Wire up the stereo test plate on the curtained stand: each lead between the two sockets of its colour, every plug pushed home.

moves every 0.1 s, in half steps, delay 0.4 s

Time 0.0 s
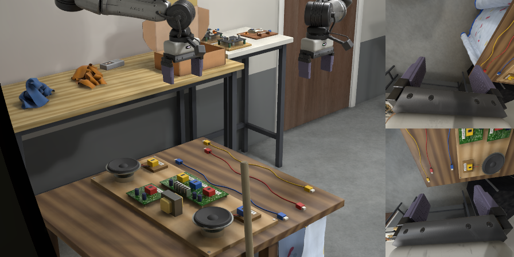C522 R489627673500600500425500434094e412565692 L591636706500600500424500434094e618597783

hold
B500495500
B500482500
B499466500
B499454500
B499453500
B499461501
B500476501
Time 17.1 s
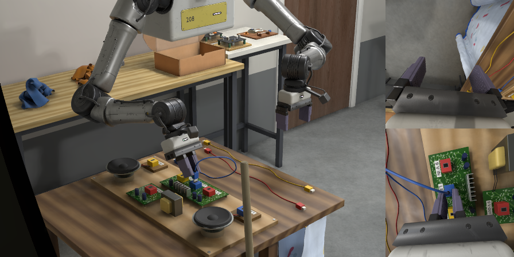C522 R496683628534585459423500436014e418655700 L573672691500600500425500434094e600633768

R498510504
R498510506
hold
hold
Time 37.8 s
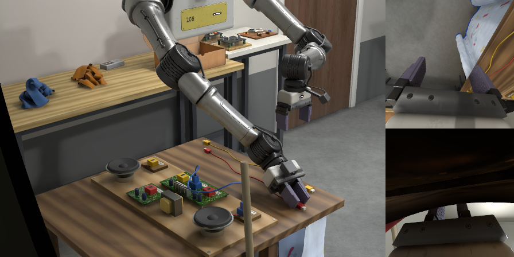C522 R566692603546553429584500554025e487617665 L573672691500600500425500434094e600633768

hold
hold
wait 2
R500500500
R500496500
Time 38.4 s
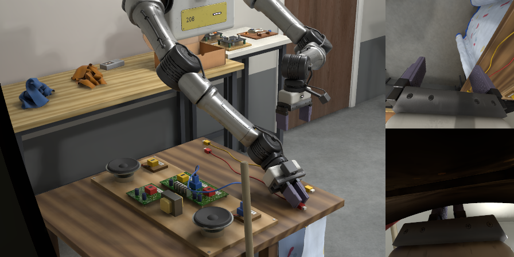C522 R566692603546553429584500554014e487617665 L573672691500600500425500434094e600633768

R498488500502500500500
R496476500504502496500
R494466499509506491500
R494462499515514483500
R492460499520520478500
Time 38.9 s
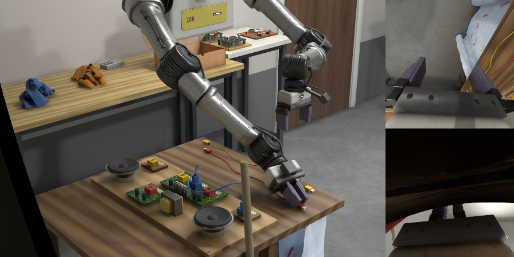C522 R566691603546553429584500554014e487617665 L573672691500600500425500434094e600633768

R490460501522520476500
R486460503522520476500
R484460505524522476500
R484464505524522476500
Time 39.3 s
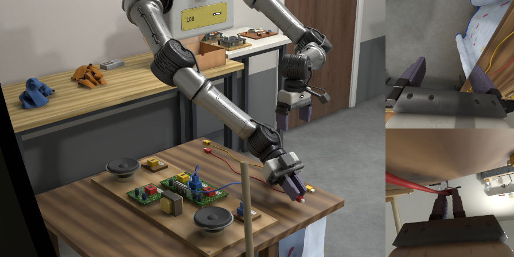C522 R565684603546555430587488548014e481611661 L573672691500600500425500434094e600633768

R484466505522522478500e467480489
R479468506522522478500e467480489
R477468508522522476500
R477472510522524478500
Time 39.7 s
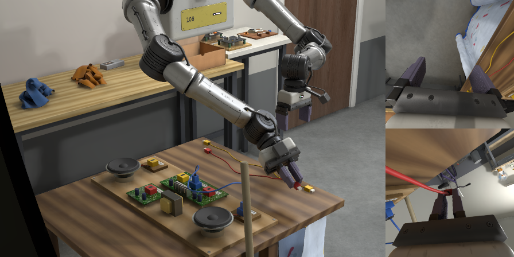C522 R562675604545559433589465529014e473607658 L573672691500600500425500434094e600633768

R475474512522524478500
R475476512522524478500
R471478512522524478500
R471480514522524478500
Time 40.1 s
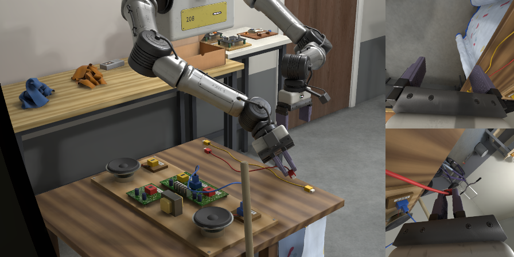C522 R557668606544562435584447507014e465603656 L573672691500600500425500434094e599632768

R469484513522524480500
R467488515522524480500
R467490515522526480500
R467492515522526480500
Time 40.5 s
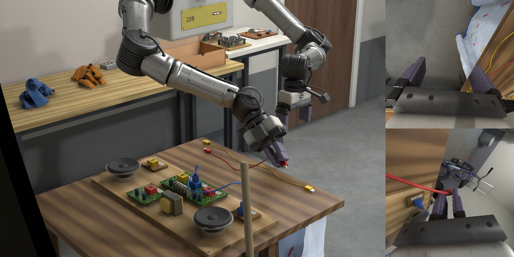C522 R551663608543565438573434483014e456603655 L573672691500600500425500434094e599632768

R466496517522526480500
R464500517522526480500
R465502515522526480500
R465504515522526480500
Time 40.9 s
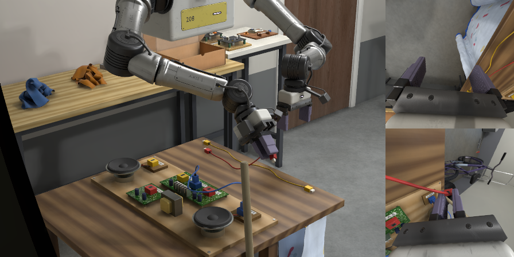C522 R544660612542568440557429459014e448603655 L573672691500600500425500434094e599632768

R465506515520528482500e467500505
R465510515520528482500
R467512515522528482500
R465514513522528482500
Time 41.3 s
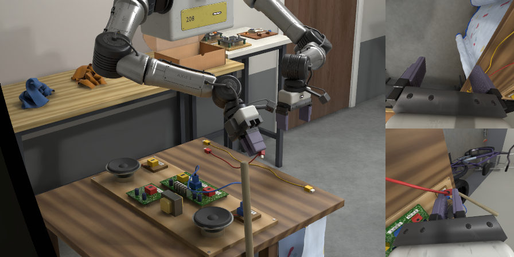C522 R536660615541572444536430438014e439605657 L573672691500600500425500434094e599632768

R467516511519528484500
R467518511519528484500
R467518509522528482500
R467518507522530482500
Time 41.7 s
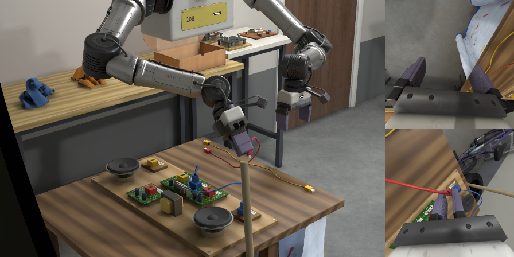C522 R529662619540575447512438422014e432606658 L573672691500600500425500434094e600633768

R469520507519530484500
R469520505519528486500
R470522501519528486500
R470520499519530484500
